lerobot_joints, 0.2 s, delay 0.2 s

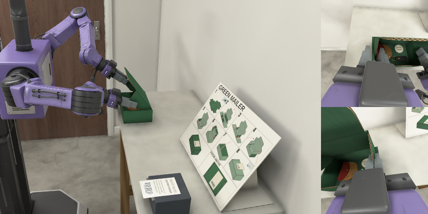R joints 98 36 65 133 -134 -108 145, 505 -74 973, 95 3 -32, 2 -100 -1, 6. L joints 129 45 57 141 -109 -87 126, 476 117 1016, 82 -2 -57, -8 -99 -7, 29. Torso joints 713. Base. Camera 383 -1321 1606, 17 87 -46, 98 -17 6
{"right_j1.pos": 98.5, "right_j2.pos": 36.0, "right_j3.pos": 65.3, "right_j4.pos": 133.3, "right_j5.pos": -134.4, "right_j6.pos": -108.3, "right_j7.pos": 144.9, "right_grip.pos": 7, "left_j1.pos": 128.5, "left_j2.pos": 44.8, "left_j3.pos": 57.4, "left_j4.pos": 141.3, "left_j5.pos": -108.6, "left_j6.pos": -86.7, "left_j7.pos": 125.8, "left_grip.pos": 31, "t1.pos": 712.8, "forward.pos": 0.0, "left.pos": 0.0, "turn_left.pos": 0.0}

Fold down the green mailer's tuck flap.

{"right_j1.pos": 98.4, "right_j2.pos": 35.9, "right_j3.pos": 65.4, "right_j4.pos": 133.2, "right_j5.pos": -134.2, "right_j6.pos": -108.4, "right_j7.pos": 144.9, "right_grip.pos": 5, "left_j1.pos": 133.7, "left_j2.pos": 58.4, "left_j3.pos": 56.5, "left_j4.pos": 140.6, "left_j5.pos": -103.1, "left_j6.pos": -69.9, "left_j7.pos": 85.2, "left_grip.pos": 38, "t1.pos": 712.8, "forward.pos": 0.1, "left.pos": 0.0, "turn_left.pos": 0.0}
